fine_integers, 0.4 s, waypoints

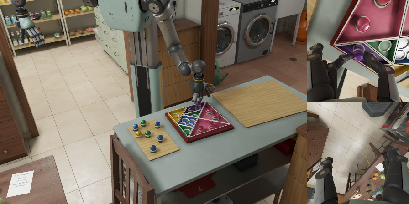R 490 -378 1253, 0 0 -100, 0 100 0, 126, tips 0 -75 145, 23 74 147, 0 74 147, -23 74 147. L 152 521 886, -5 0 -100, 99 -10 -5, 25, tips 0 23 145, 23 -87 140, 0 -19 147, -23 -88 140. Base. Camera 1507 1041 1817, -72 -44 -54, -49 87 -6
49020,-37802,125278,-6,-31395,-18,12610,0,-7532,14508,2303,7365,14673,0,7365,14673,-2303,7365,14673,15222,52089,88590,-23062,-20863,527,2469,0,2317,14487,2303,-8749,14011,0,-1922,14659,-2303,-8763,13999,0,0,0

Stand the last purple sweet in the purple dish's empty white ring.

49022,-37792,125287,-7,-31388,-28,12610,0,-7528,14510,2303,7360,14675,0,7360,14675,-2303,7360,14675,15291,52110,87803,-23048,-20838,552,982,0,1856,14338,2303,-8713,14032,0,-1286,14464,-2303,-8727,14020,12,-17,-2
